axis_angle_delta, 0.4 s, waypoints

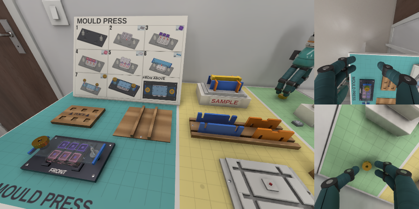R 483 -579 37, 0 0 -100, -19 98 0, 35, tips 0 -26 146, 12 26 146, -12 26 147. L 451 366 139, 0 0 -100, 94 -35 0, 50, tips 0 34 146, 12 -33 146, -12 -32 146. Base. Head -12 34. Camera 195 -18 242, 81 -17 -57, -20 -98 0

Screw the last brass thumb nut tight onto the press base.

right position: 0.1 0.0 -1.8; rotation: -0.51 -0.85 0.11 0.2; gripper: 2.5; thumb: 0.0 0.4 -0.1; index: 0.0 -0.6 0.0; middle: 0.0 -0.7 0.0
left position: 0.0 0.0 0.0; gripper: 5.0; thumb: 0.0 0.0 0.0; index: 0.0 0.0 0.0; middle: 0.0 0.0 0.0
base: 0.0 0.0 0.0
